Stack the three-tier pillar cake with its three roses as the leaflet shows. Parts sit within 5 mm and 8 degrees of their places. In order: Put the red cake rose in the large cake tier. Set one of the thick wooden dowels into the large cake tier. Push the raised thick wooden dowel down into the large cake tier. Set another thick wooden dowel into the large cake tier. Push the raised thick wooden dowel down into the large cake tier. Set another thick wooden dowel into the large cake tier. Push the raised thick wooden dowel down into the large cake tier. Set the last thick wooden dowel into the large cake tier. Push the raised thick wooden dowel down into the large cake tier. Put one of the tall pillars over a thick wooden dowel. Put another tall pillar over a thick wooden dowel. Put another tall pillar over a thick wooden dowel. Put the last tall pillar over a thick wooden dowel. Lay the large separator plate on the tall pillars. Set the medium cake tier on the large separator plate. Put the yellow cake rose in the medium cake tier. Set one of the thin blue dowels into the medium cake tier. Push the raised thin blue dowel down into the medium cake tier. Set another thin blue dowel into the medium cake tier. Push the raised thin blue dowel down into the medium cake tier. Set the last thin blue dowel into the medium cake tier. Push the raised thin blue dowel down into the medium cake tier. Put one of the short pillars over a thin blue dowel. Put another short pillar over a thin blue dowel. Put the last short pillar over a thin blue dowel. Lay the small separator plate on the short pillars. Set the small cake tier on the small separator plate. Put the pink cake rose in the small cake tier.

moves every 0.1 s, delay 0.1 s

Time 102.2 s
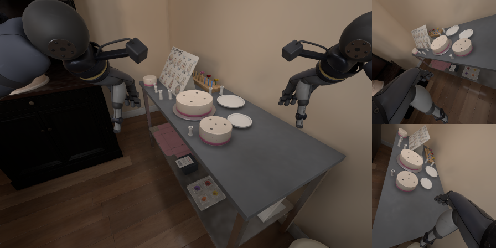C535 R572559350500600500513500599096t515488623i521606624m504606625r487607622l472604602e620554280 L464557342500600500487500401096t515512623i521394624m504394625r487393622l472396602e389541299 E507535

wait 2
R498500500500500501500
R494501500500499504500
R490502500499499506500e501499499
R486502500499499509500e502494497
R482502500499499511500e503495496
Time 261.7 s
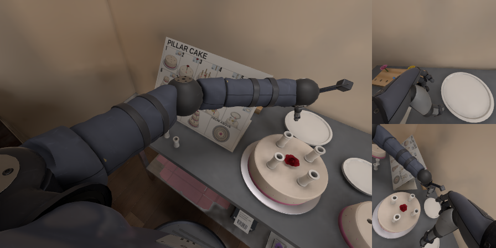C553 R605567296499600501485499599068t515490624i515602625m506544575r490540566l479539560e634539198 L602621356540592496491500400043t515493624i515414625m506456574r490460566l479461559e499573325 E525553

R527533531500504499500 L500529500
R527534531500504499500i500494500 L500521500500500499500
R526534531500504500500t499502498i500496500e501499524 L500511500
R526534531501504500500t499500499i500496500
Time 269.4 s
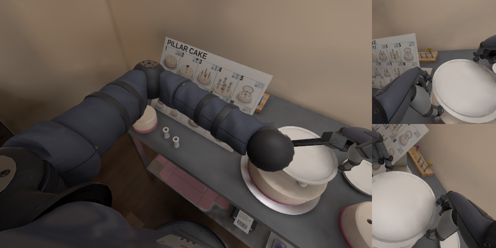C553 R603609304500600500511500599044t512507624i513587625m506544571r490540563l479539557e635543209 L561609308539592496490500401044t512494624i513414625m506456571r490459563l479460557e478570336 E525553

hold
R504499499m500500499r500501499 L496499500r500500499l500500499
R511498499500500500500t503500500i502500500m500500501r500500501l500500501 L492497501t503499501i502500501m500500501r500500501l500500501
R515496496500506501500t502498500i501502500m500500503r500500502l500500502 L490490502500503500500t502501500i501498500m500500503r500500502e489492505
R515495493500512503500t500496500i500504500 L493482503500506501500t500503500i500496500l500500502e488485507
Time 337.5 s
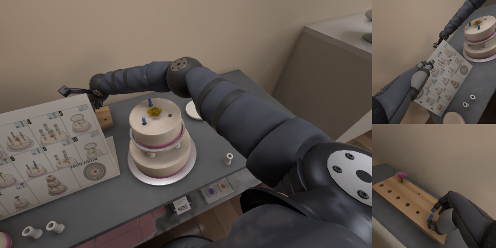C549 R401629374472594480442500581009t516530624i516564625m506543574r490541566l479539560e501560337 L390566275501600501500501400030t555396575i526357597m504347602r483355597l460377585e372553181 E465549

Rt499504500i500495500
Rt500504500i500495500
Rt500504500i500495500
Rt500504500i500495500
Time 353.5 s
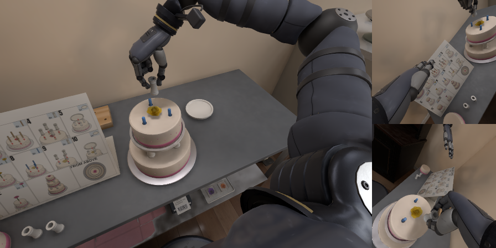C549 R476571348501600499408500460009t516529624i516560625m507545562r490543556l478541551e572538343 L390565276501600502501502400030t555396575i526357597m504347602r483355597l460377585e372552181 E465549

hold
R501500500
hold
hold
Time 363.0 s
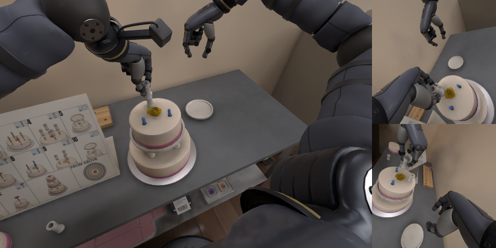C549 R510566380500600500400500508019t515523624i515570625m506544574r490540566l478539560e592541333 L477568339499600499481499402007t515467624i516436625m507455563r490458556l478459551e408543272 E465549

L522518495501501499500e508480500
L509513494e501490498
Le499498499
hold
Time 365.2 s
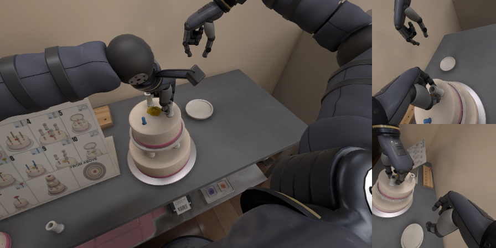C549 R510565380500600500400500508019t515523624i515570625m506544574r490540566l478539560e592541333 L488584338500600501479501402008t515468624i515435625m507455563r490458556l478459551e412536273 E465549

Lt500503500i500497500
L500498500t500504500i500496500
L500497500t500511500i500491500m500501505r500501504l500500503
L500490499t500511500i500493500m500502507l500501503
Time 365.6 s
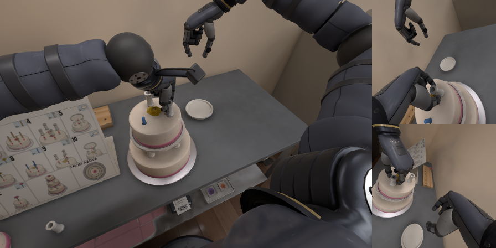C549 R510565380500600500400500508019t515523624i515570625m506544574r490540566l478539560e592541333 L488583338500600501479501402014t515472624i515431625m507455563r490459556l478459551e412536273 E465549

L499482499m500502508r500501507l501502506
L496472497m500500506
L492468494m500499504r500500504l500500503
L481475485r500500502l500500502
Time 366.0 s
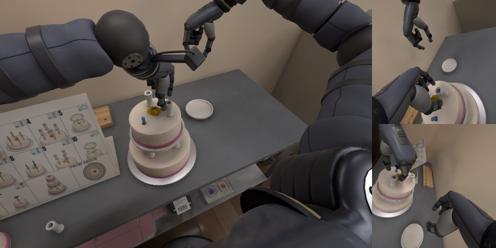C549 R510565380500600500400500508019t515523624i515570625m506544574r490540566l478539560e592541333 L487574337500600501479501402025t515481624i515425625m507457572r490460564l479461557e412533272 E465549

L470488476500501500500m500500502r500500502l500500502e470493478
L462501470500502500500
L459510468
L460518469499501500500
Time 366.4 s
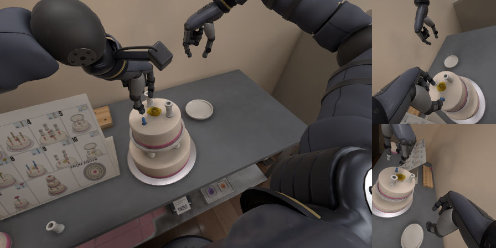C549 R510566380500600500400500508019t515523624i515570625m506544574r490540566l478539560e592541333 L474571327500600501477501403026t515482624i515425625m507457574r490460566l479461559e401531264 E465549

L461521470499501500500
L462524470499502501500e466516462
L463525470e469517460
L463526471500502500500e472519457
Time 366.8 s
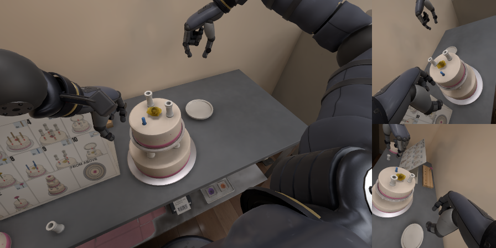C549 R510566380500600500400500508019t515523624i515570625m506544574r490540566l478539560e592541333 L457580314499600501475501403026t515482624i515425625m507457574r490460566l479460559e385538249 E465549

L463527472
L464529472499501500500
L465529472499501500500
R500500500 L465529473499502500500
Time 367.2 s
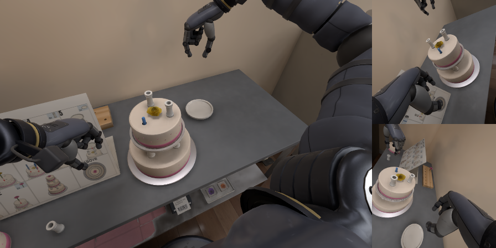C549 R510565380500600500400500508019t515523624i515570625m506544574r490540566l478539560e592541333 L442592302500600501474501404026t515482624i515425625m507457574r490460566l479460559e374546229 E465549

L465530473
L465531473500501500500e494513447
L466532473500502500500
L467532474
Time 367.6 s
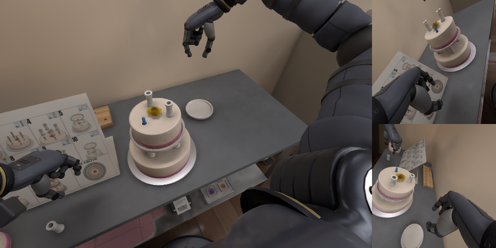C549 R510565380500600500400500508019t515523624i515570625m506544574r490540566l478539560e592541333 L427605290500600501471501404026t515482624i515425625m507457574r490460566l479460559e369554207 E465549

L467533474
L467534475500501501500
L469535476
L476532481500501500500
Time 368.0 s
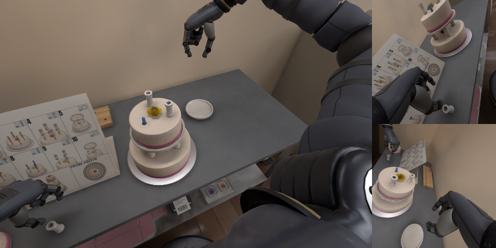C549 R510565380500600500400500508019t515523624i515570625m506544574r490540566l478539560e592541333 L413619279500600501469500405026t515482624i515425625m507457574r490460566l479460559e370558187 E465549

L484526487
L492515494
hold
hold
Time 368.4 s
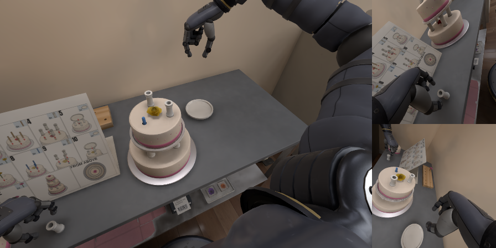C549 R510565380500600500400500508019t515523624i515570625m506544574r490540566l478539560e592541333 L407629275500600501469501405026t515482624i515425625m507457574r490460566l479460559e372560179 E465549

L500499500
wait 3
L500510500t500495500i500504500
L500521500499501500500
L501526500i500504500
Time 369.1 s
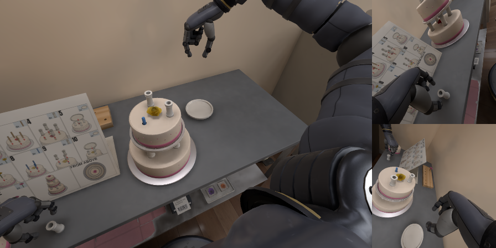C549 R510565380500600500400500508019t515523624i515570625m506544574r490540566l478539560e592541333 L407630275500600501469500405025t515481624i515426625m507457574r490460566l479460559e372561180 E465549

L500523500500500500500t500496500i500504500
L500514499i500504500
Lt500496500i500504500
L501500500t500496500i500504500
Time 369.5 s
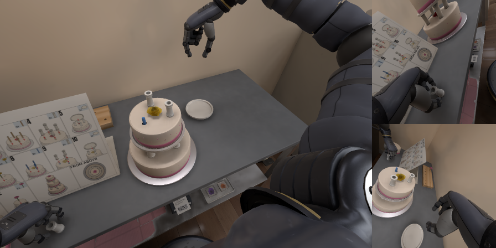C549 R510565380500600500400500508019t515523624i515570625m506544574r490540566l478539560e592541333 L407639275500600500468500405017t515476624i515431625m507457574r490460566l479460559e372564182 E465549

Lt500496500i500504500
Lt500496500i500504500
Lt500496500i500504500
Lt500496500i500504500
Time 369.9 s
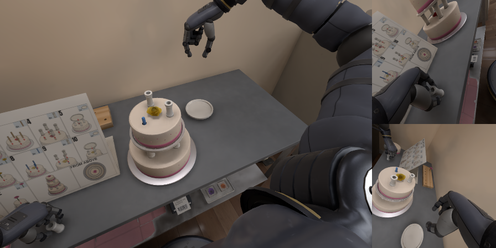C549 R510565380500600500400500508019t515523624i515570625m506544574r490540566l478539560e592541333 L407639275500600500468500405010t515471624i516435625m507457574r490460566l479460559e372564182 E465549

Lt500499500i500502500
Lt500495498i501506498m500500498r500500499l500500499
Lt500491497i501510497m500500497r500500497l500500497
Lt501489497m500500497l501500497
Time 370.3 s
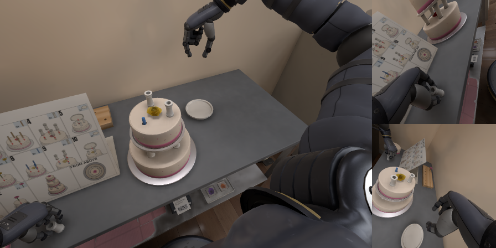C549 R510565380500600500400500508019t515523624i515570625m506544574r490540566l478539560e592541333 L407639275500600500468500405009t515470625i515437626m507457574r490460566l478460559e372564182 E465549

Lt501488497i502510497m500500497r500500497
Li502510497m500500497r500500497l501499498
Lm500500497l501499498
L499498501i501511497m500500497r500500497l500500498
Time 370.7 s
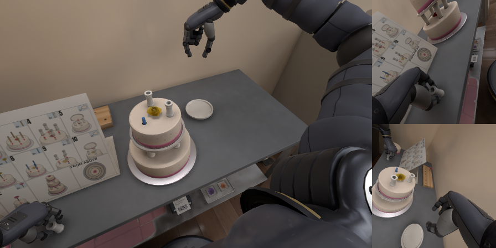C549 R510565380500600500400500508019t515523624i515570625m506544574r490540566l478539560e592541333 L407639275500600500468500405007t515469624i516437625m507457570r490460562l479460556e372564182 E465549

L498490503m500500497r500500497l500500498e499494502
L497480507500499500500e498490503
L499470518500497500500m500500497r500499497l500499498
L502463528500495500500
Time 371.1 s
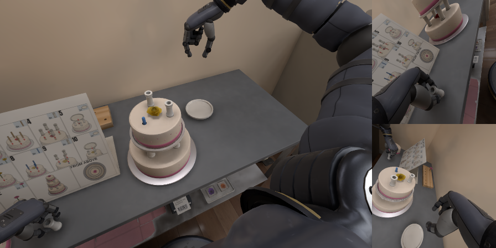C549 R510565380500600500400500508019t515523624i515570625m506544574r490540566l478539560e592541333 L406635276500600500469500405007t515469624i515438625m507457567r490460559l479460553e372562183 E465549

L509460533500494500500
L516461535500493500500m500499498r500499499l500499499
L521462535500493500500
L524463534500493500500
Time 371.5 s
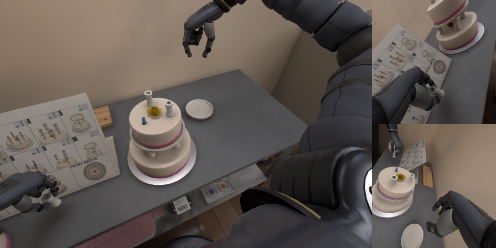C549 R510565380500600500400500508019t515523624i515570625m506544574r490540566l478539560e592541333 L410619289500600500477500403007t515469624i515438625m507456564r490459557l478459552e369559194 E465549

L527465533500492500500m500499499r499498499
L530467532500492500500e504485551
L532467531500492500500e507481550
L532468531500491500500e511481550
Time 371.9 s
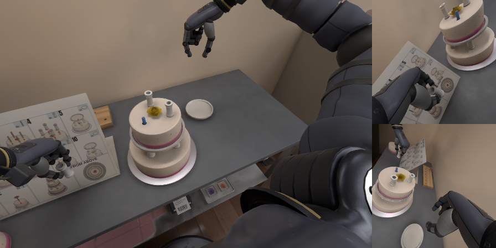C549 R510565380500600500400500508019t515523624i515570625m506544574r490540566l478539560e592541333 L421604304500600500488500401008t515469624i515438625m507455563r490457556l478458551e370554215 E465549

L534469530500491500500e516482551
L536470530500492500500e521480551
L537470529501492500500
L538472527501492500500
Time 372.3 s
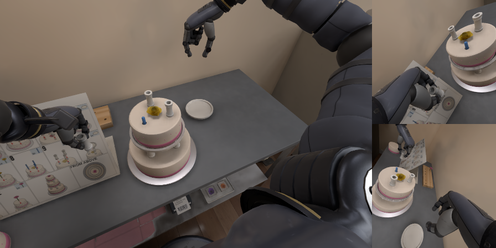C549 R510565380500600500400500508019t515523624i515570625m506544574r490540566l478539560e592541333 L436590317500600499501499400008t515469624i515438625m507455563r490457556l478458551e376546237 E465549

L540473525500492500500
L542474524500493500500
L545477521500494500500e540477538
L546481515501494500500
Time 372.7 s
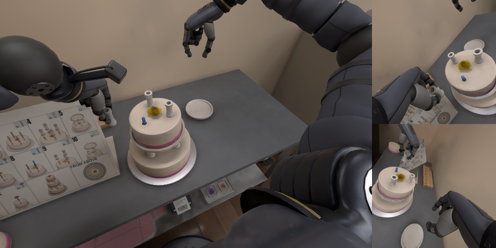C549 R510565380500600500400500508019t515523624i515570625m506544574r490540566l478539560e592541333 L453578328500600499512499401008t515469624i515438625m507455563r490457556l478458551e390538256 E465549

L541490504501495500500
L531498496500497500500
L516502495500498500500
hold
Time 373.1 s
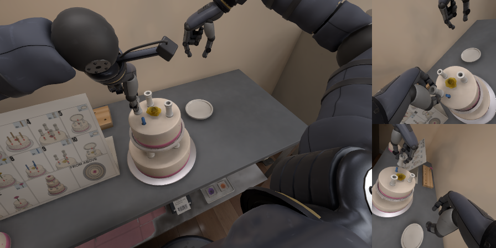C549 R510565380500600500400500508019t515523624i515570625m506544574r490540566l478539560e591541333 L470574331500600500520500402008t515469624i515438625m507455563r490457556l478458551e403531266 E465549

hold
hold
hold
hold
hold
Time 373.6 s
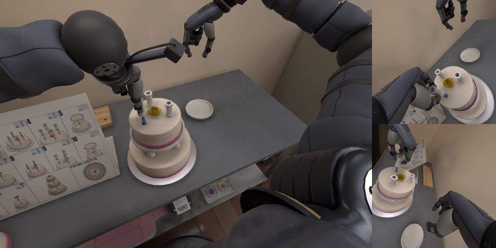C549 R510565380500600500400500508019t515523624i515570625m506544574r490540566l478539560e592541333 L471574330500600500520500402008t515469624i515438625m507455563r490457556l478458551e405531267 E465549

L500504499501500500500
L500509498502500501500
L500514498
L500517499
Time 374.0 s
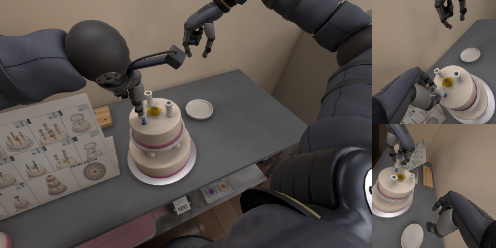C549 R510565380500600500400500508019t515523624i515570625m506544574r490540566l478539560e592541333 L471577330499600502520502402008t515469624i515438625m507455563r490457556l478458551e404532267 E465549

L500518500
L500516500
L500510500
hold
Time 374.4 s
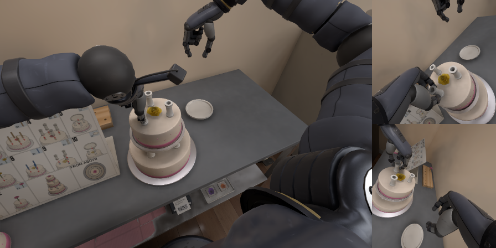C549 R510565380500600500400500508019t515523624i515570625m506544574r490540566l478539560e592541333 L471584330499600501520502402008t515469624i515438625m507455563r490457556l478458551e404536268 E465549

hold
Lt500492498i501508497
L500499500t500497499i500503499
L500498500t500501500i500499500
L500497499t500502500i500498500
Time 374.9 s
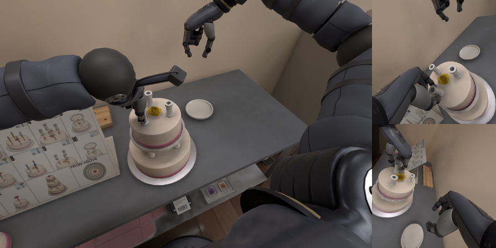C549 R510565380500600500400500508019t515523624i515570625m506544574r490540566l478539560e592541333 L471584330499600502520502402009t515470624i515437625m507455563r490457556l478458551e404536268 E465549

Lt500503500i500497500
L499497500t500504500i500496500
L499491500t500505500i500495500m500501505r500502504l501502503
L499483499i500496500m500502507r500501503l500501503
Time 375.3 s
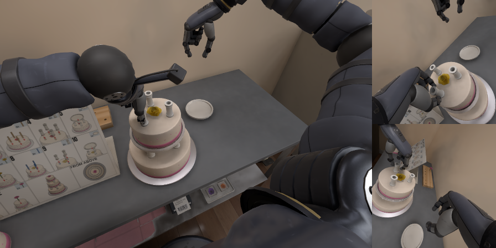C549 R510565380500600500400500508019t515523624i515570625m506544574r490540566l478539560e592541333 L471582330499600502520502402015t515473624i515433625m507455563r490457556l478458551e404536268 E465549

L495478496m499501508r500502507l501502505e497485493
L488476492500501500500m499500506r500500504l500501503
L476478484500502500500m500500505r500500504l500500502
L465483476500503500500m500500502r500500502l500500502
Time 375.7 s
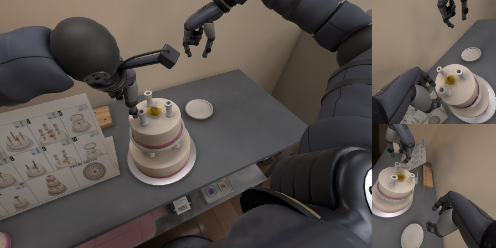C549 R510565380500600500400500508019t515523624i515570625m506544574r490540566l478539560e591541333 L467573327499600502520502402018t515476624i515430625m506456571r490459562l478460556e402531265 E465549

L459488472500503500500m500500502r500500502
L457491471499503500500r500500502
L457492472499503500500r500500502l501500501e467504456
L458493472499503500500l501500501e470505454
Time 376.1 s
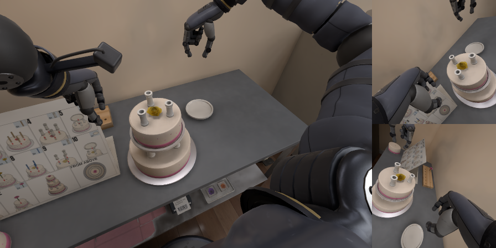C549 R510565380500600500400500508019t515523624i515570625m506544574r490540566l478539560e592541333 L450568316499600502515502401018t515476624i515429625m506457574r490459565l478460558e388531250 E465549

L457494471499504500500r500501501e473507451
L457496471499504500500l500501501
L457496471499504500500
L457496471499503500500
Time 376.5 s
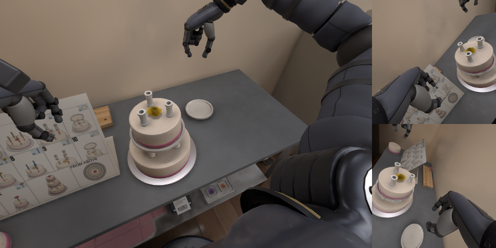C549 R510565380500600500400500508019t515523624i515570625m506544574r490540566l478539560e592541333 L432566304499600501510501400018t515476624i515429625m506457574r490460566l479461559e375535229 E465549

L457497471500503500500
L457498471500504500500
L457498471499504500500
L457498472499503500500
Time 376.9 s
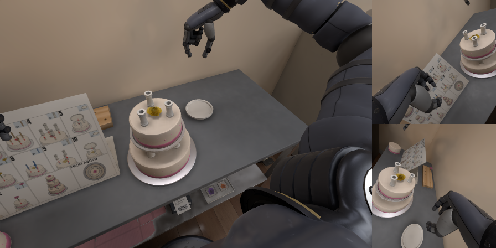C549 R510565380500600500400500508019t515523624i515570625m506544574r490540566l478539560e592541333 L413565291500600501504501400018t515476624i515429625m506457574r490460566l478461559e370541207 E465549

L457499472499503500500
L459500472
L465502476500502500500
L474503482
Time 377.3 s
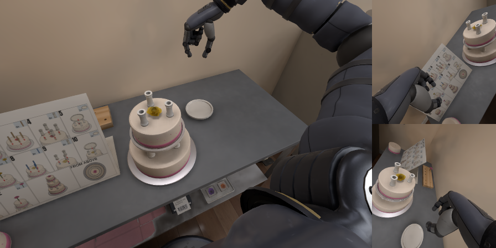C549 R510565380500600500400500508019t515523624i515570625m506544574r490540566l478539560e592541333 L395565279500600500501500400018t515476624i515429625m506457574r490460566l478461559e370547187 E465549

L485503491
hold
hold
hold
